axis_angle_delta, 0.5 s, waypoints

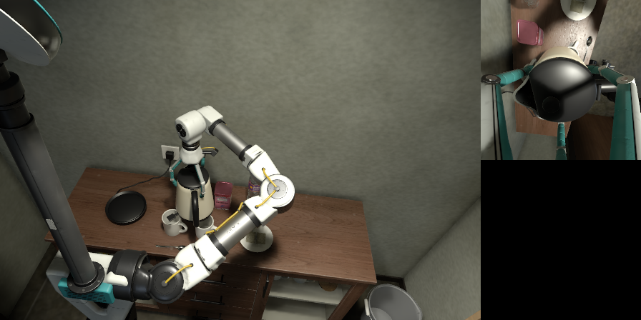R 471 -179 296, 0 0 -100, -94 34 0, 117, tips 0 -66 199, 56 33 200, -55 32 200. Base. Camera -335 -389 1289, 70 3 -72, 11 -99 6

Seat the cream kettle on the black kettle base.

position: -0.1 0.1 0.5; rotation: -0.58 0.81 -0.06 0.3; gripper: 10.2; thumb: 0.0 5.2 -0.7; index: -6.0 -4.1 -1.6; middle: 6.0 -4.0 -1.7
base: -0.1 7.2 0.0
